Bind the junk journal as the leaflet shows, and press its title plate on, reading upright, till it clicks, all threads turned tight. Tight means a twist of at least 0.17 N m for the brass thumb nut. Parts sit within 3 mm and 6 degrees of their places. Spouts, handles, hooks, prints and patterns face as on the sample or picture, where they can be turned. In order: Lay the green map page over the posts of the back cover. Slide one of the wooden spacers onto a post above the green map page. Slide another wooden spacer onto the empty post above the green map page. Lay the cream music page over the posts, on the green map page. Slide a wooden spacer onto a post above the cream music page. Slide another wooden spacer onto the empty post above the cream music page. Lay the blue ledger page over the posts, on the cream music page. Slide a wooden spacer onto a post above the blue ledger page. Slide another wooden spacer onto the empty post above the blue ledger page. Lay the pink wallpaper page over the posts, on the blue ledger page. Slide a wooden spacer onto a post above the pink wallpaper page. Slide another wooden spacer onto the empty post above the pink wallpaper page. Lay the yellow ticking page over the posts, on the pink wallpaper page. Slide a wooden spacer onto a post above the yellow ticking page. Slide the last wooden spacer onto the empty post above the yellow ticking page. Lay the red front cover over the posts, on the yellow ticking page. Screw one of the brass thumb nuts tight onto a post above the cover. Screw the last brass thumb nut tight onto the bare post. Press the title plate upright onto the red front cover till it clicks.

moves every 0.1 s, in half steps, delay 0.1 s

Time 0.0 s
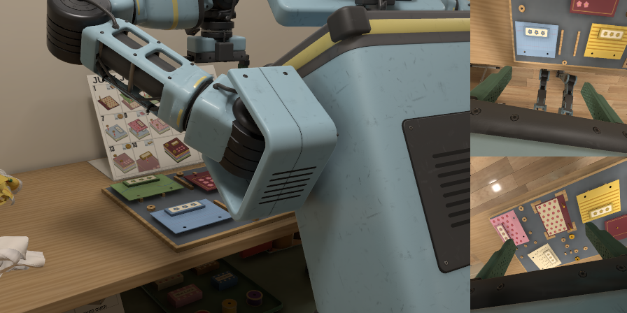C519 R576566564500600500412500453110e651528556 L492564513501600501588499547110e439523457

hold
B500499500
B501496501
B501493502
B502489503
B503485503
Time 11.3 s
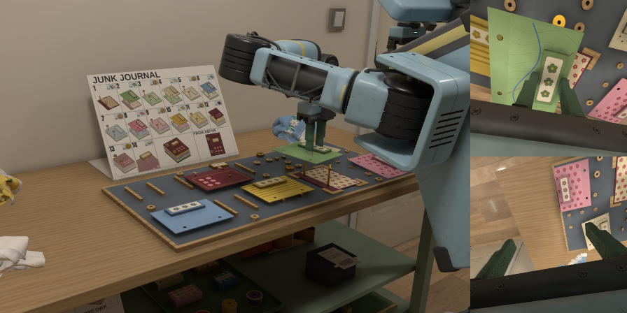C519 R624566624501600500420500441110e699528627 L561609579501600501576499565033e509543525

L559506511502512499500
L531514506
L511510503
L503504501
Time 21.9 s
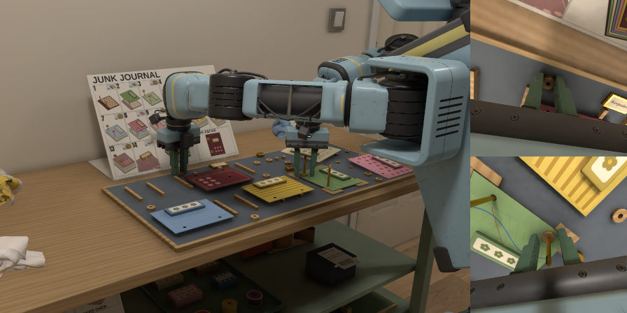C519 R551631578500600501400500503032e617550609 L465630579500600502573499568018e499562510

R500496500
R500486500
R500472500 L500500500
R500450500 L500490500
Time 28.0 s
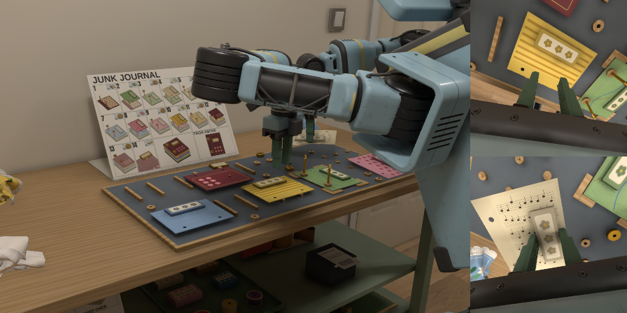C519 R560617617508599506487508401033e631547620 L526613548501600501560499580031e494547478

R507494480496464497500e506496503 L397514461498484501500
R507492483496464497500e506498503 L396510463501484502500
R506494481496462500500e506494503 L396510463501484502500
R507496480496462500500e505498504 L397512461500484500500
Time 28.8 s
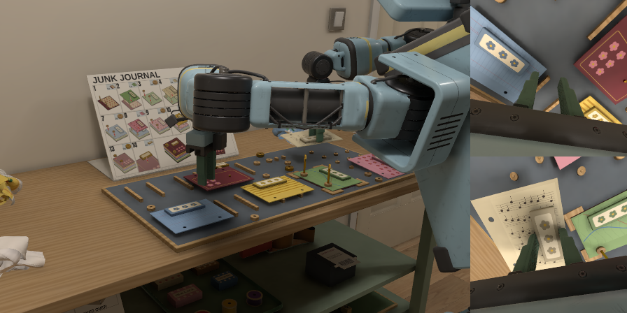C519 R563615609507600505543501410033e634547622 L480618531500600501539499592031e496553456

R506494481497462499500e505494502 L399512464501484502500
R507498480497462499500 L406516465499488503500
R505494479497464499500 L413514470501492502500
R506498481497464499500 L440518478500496500500
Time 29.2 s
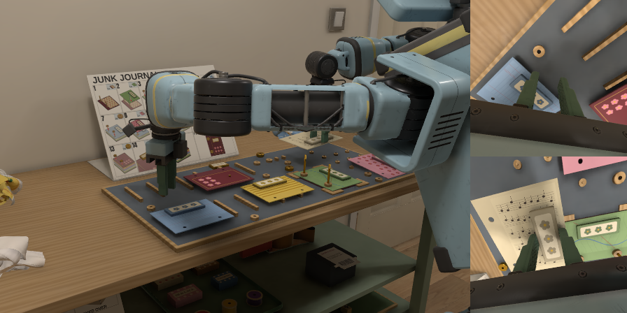C519 R564613604505600504567499426033e635546622 L459621523500600501530499595031e496555456

R506496481497462499500 L466514489
R508496482496462500500 L486508496
R508496482496464500500
R506496481498464501500
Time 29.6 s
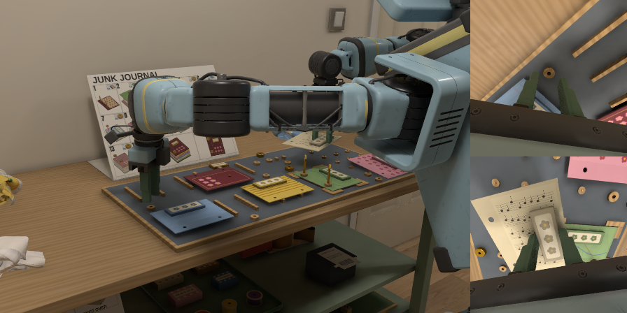C519 R566613600505600503585498448033e636547623 L454624522500600501530499595031e495555457

R505496479498462501500e503496501
R505496479497462499500e499492498 L500500500500498500500
R506496481497462499500
R507496480498462501500
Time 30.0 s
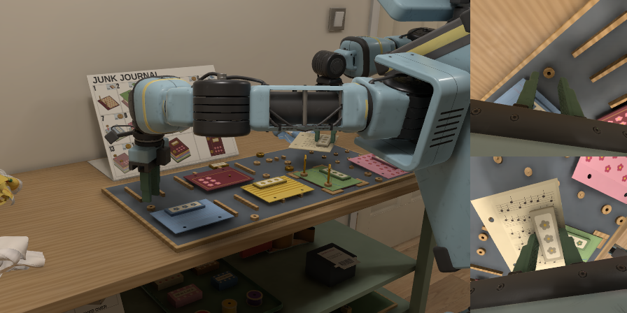C519 R567612596504600502597497475033e636546623 L454623522500600501529499596031e495555457

R508496482498464501500
R506496481498464501500
R506498481498462501500
R507498480498462501500
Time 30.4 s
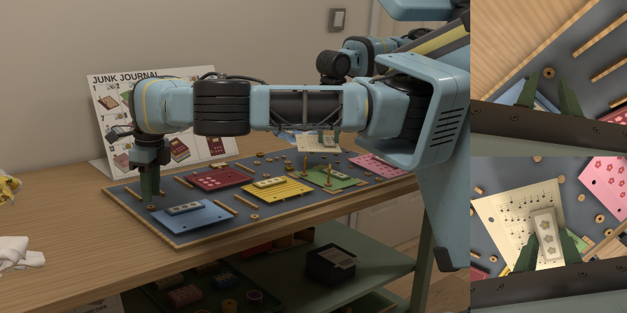C519 R568611591502600502600498503033e637547624 L454624522500600501529499596031e495555457

R507498480498464501500e503496501
R506498481498464501500e499492498
R506496481498462501500
R507498480497462499500
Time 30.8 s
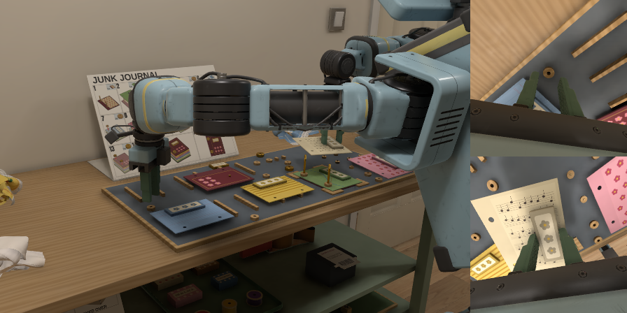C519 R570610587501600501595499531033e637546624 L454624522500600501529499596031e495555457

R507500480498464501500
R508502477498466501500
R507502476500468500500
R505506479500478500500
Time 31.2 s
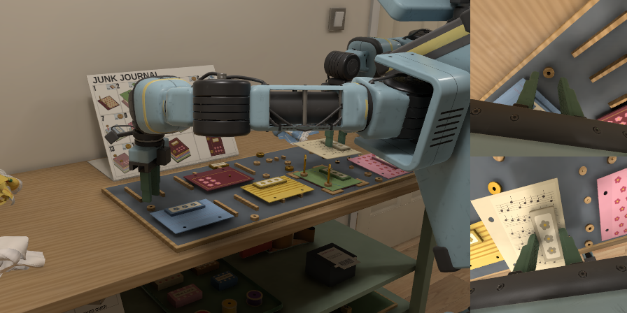C519 R571611582501600500583499555033e636547623 L454623522500600501529499596031e495555457

R505512484500488500500
R504510491
hold
R500500500498500501500
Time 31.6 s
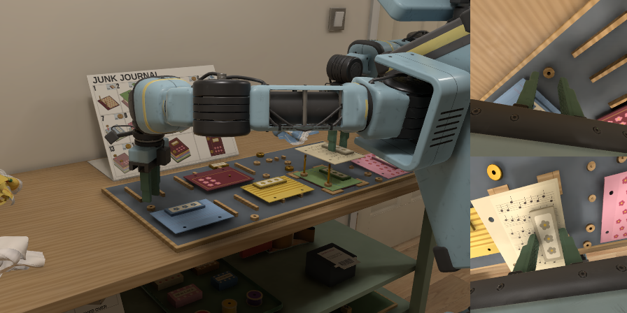C519 R572612580500600500580499560033e636548623 L454624522500600501529499596031e495555457

hold
R500500500500500500500
L500502500
R499506498 L498510501
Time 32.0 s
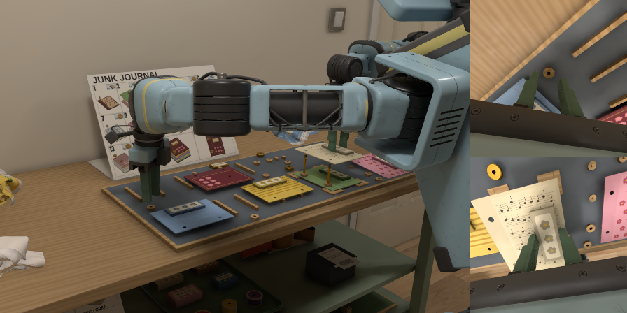C519 R572612580500600500580500560033e636548623 L454624522500600501529499596031e495555457

R499512498 L498518501
R497516499 L498524501
R498518501 L498526501
R500528500 L500522500
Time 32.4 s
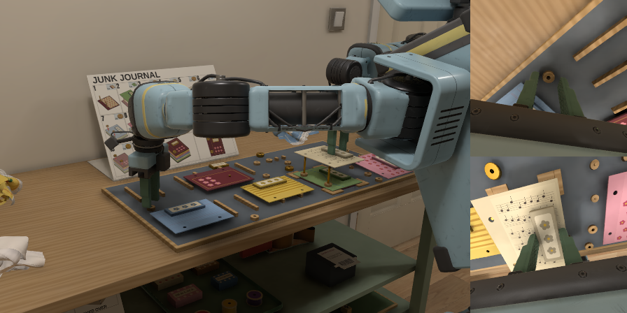C519 R572616580500600500580500560033e635550623 L454628522500600501529499596031e495556458

R501538502e497512499 L500516500499502503469
R500546500
R500548500 L500502500500500500500
R500538500
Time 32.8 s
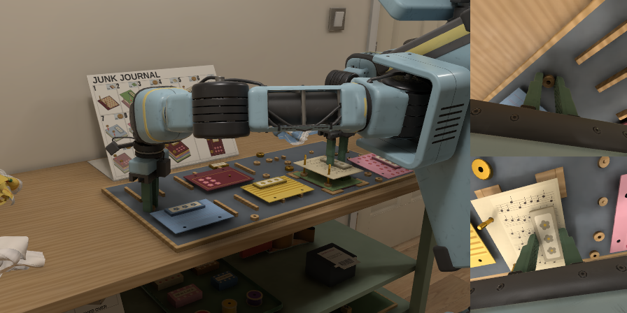C519 R572625580500600500580500560033e635555623 L454630522499600501529499596019e495557458

R498520501
R500508500
hold
hold
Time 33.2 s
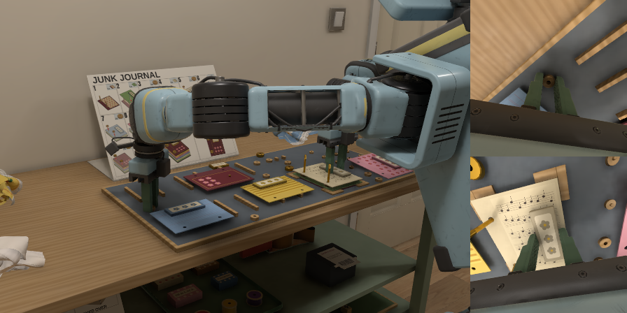C519 R572628580500600500580500560033e634556623 L454630522499600501529499596019e495557458

hold
R500500500500500500510
hold
hold
hold
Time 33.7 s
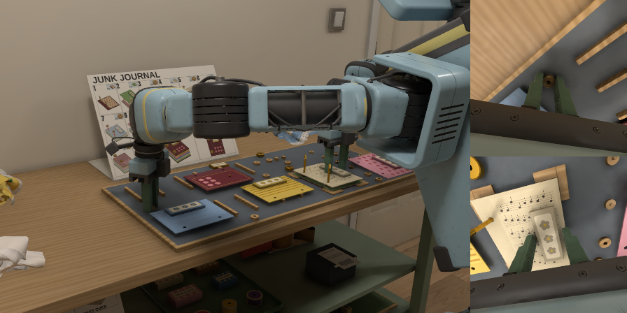C519 R572628580500600500580500560043e634556623 L454630522499600501529499596019e495557458

R498494501 L503494501
R498480501 L505482502
R490468510500504500500 L517468507
R472462524500512500500 L540456515
R453468539500522500500 L565456524
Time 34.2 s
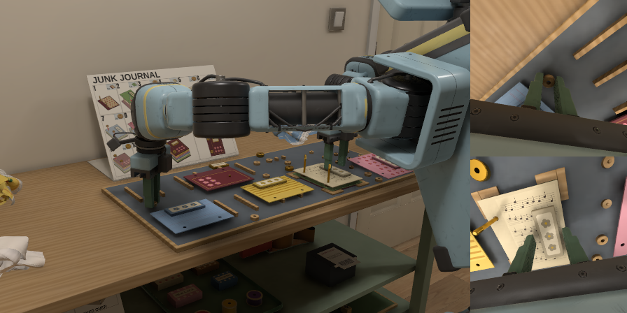C519 R570623581500600500581500558043e634554623 L457626523499600501529499596019e496555456

R438484554500530500500e475494484 L585466531
R439498551500536500488e472500481 L597476536
R457504537500538500500e478502485 L602482538
R471506527500538500500 L602484538
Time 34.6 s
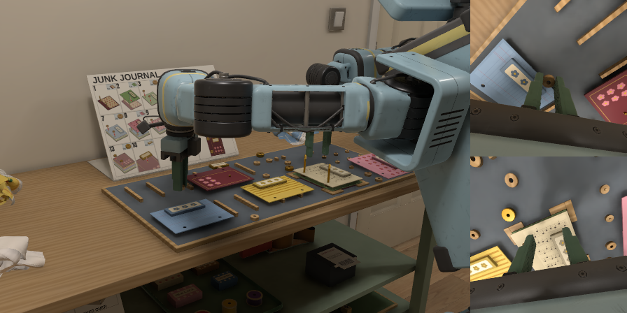C519 R558620592501600500593499537037e629553619 L476618530499600501529499596019e496554455

R474504523501538502500 L602484538
R474504523501538502500 L602486538e492486532
R473506522500536500500 L602486538e491482541
R473506522500536500500 L601484536e494484547
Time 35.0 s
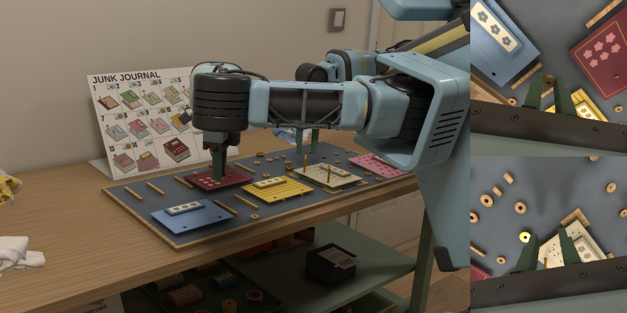C519 R553621596500600500599500512031e626554617 L496616537499600501529500596019e495552460

R474506523500538500500 L601486536e494484556
R474506523501536502500 L602484538e495480566
R474508523501534502500 L601484536e499480573
R475510521500526500500 L600484537e503482580
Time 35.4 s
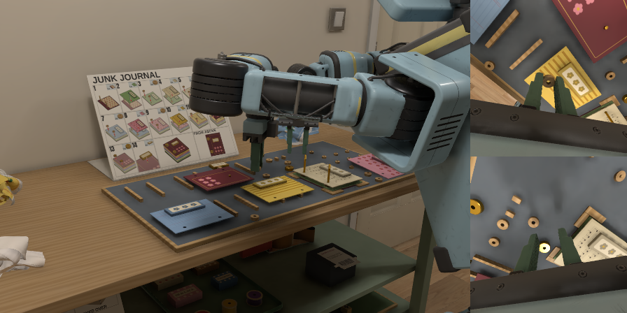C519 R546622602500600500598500481031e621556613 L521612546499600501529500596019e494547476

R480516518500514500500 L601486536e508478587
R484512513 L602484538501500497500e516474592
L602484538
R498498501500500500500 L597484536
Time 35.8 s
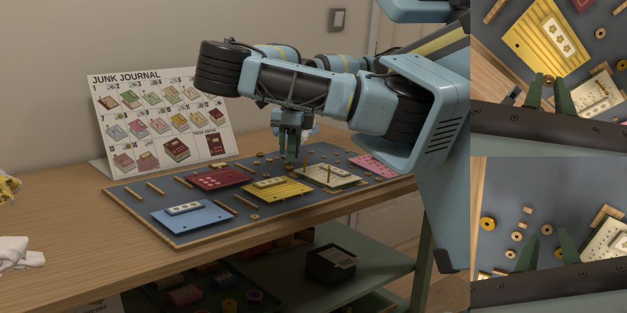C519 R542625605500600500596500472031e618559611 L544608554500600501529499596019e497542497

L591490533
L573494529
L549500519
L525502509
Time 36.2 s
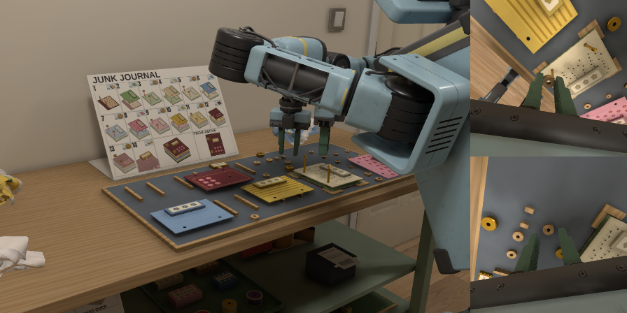C519 R542625605500600500596500472031e618559611 L562606561500600500529499596019e503540513

L508502502
hold
L500500500
hold
R500506500 L500506500
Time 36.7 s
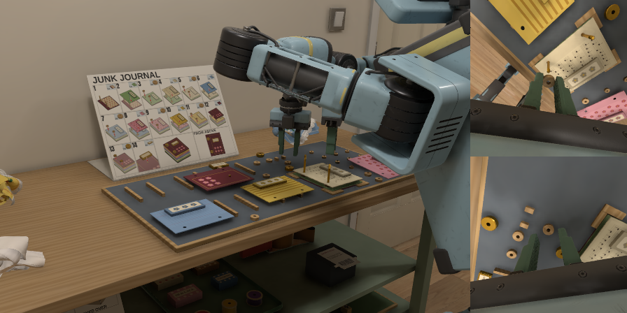C519 R542625605500600500596500472031e618559611 L564607562501600501529499596019e503540514

R500516500 L498516501
R500524500 L498524501
R500526500501500502500 L498530501501500502500
R499524498 L500528500
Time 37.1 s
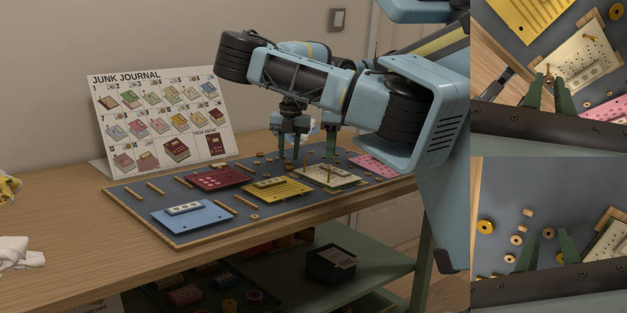C519 R542629605500600500596500472031e618561610 L564610562501600501529499596019e503542514

R500518500 L500522500
R500510500500500500469 L500522500
R500506500 L500532500
L500542500
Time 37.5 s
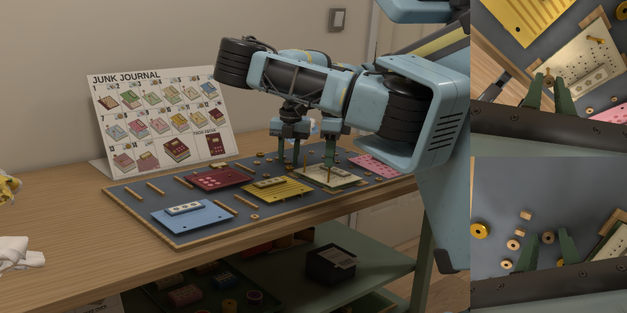C519 R542632605500600500596501472019e618563610 L564617562500600501529499596019e503546516

L500548500e499524507
L500544500e502518508
L500528500
L500514500
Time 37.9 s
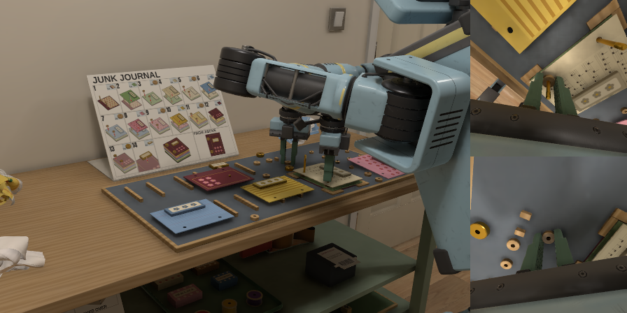C519 R542632605499600500596501472019e618563610 L564626562500600501529499596019e503551517

hold
hold
L500502500500500500512
hold
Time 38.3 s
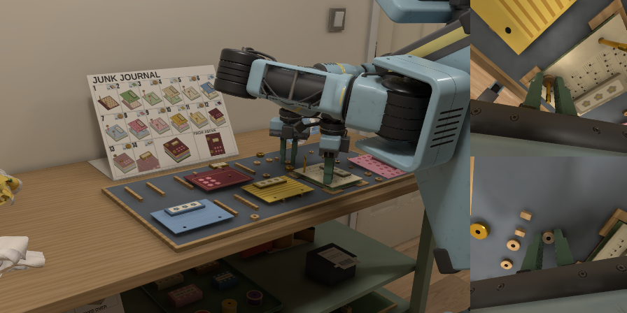C519 R542632605499600500596501472019e618563610 L564627562500600501529499596027e503551518

hold
hold
L500496500
L500486500
L500472500
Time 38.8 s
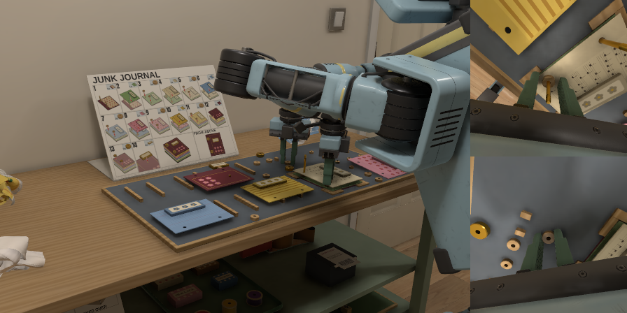C519 R542632605499600500596501472019e618563610 L564626562500600501529499596031e503551517

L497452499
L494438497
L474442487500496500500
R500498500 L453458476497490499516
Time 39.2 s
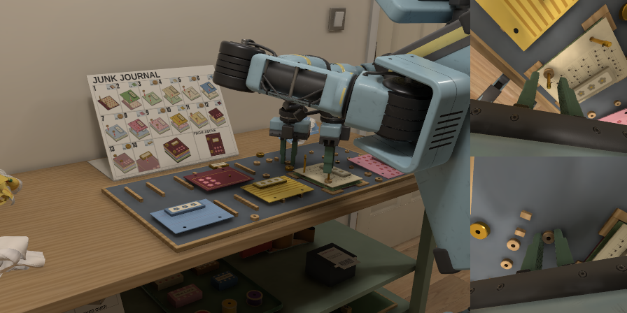C519 R542632605499600500596501472019e618563610 L563615561500600501529499596031e502545512

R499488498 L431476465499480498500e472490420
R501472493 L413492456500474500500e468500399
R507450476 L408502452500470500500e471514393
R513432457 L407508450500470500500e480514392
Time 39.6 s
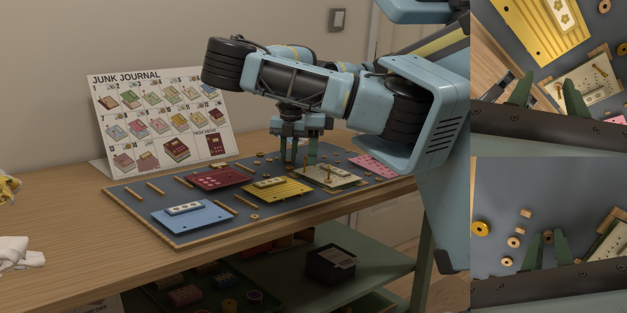C519 R542628604499600500596501472019e619560611 L546611553501600501513499599047e495545491

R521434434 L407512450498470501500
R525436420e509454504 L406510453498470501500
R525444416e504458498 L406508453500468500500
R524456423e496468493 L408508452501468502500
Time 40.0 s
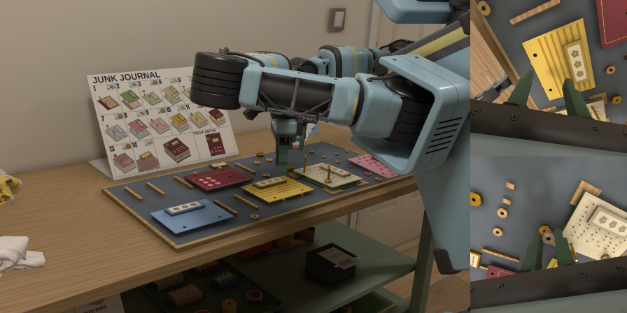C519 R547613589499600501596501472019e621550612 L525613542501600501490499599047e494549469

R519472442e493480492 L408510452499470503500
R510486465 L406510453498470501500
R505496484 L406510453500470500500
L406508453500470500500
